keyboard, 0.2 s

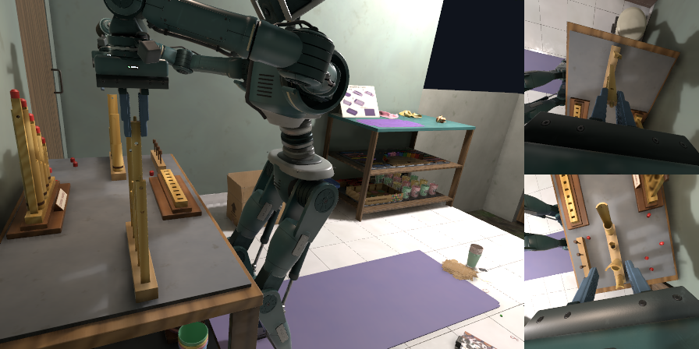R -533 148 1250, 15 94 -31, -91 0 -42, 49. L -214 140 588, 0 100 0, -91 0 -41, 15. Base. Camera 456, 3 33 94, 100 -8 0

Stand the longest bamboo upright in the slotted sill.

L> d2 r16 w7 x15
